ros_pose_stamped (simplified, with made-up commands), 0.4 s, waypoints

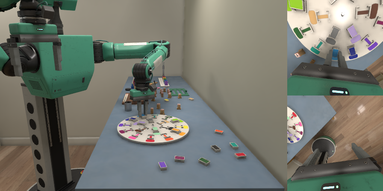R 451 -363 309, 0 0 -100, 0 -100 0, 110. L 487 117 36, 1 0 -100, -57 -82 0, 19. Base. Camera 1021 -722 387, -51 82 -25, 85 53 -1
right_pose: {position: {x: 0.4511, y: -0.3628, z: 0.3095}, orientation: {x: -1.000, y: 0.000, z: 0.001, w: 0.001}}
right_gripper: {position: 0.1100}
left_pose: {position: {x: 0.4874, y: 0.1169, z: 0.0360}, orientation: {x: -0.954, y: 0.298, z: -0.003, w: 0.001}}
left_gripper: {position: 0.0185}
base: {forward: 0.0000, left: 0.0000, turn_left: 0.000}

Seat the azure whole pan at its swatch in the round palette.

right_pose: {position: {x: 0.4510, y: -0.3628, z: 0.3095}, orientation: {x: -1.000, y: 0.000, z: 0.000, w: 0.000}}
left_pose: {position: {x: 0.4874, y: 0.1161, z: 0.0312}, orientation: {x: -0.954, y: 0.298, z: -0.003, w: 0.001}}
left_gripper: {position: 0.0295}
base: {forward: -0.0001, left: 0.0001, turn_left: 0.000}
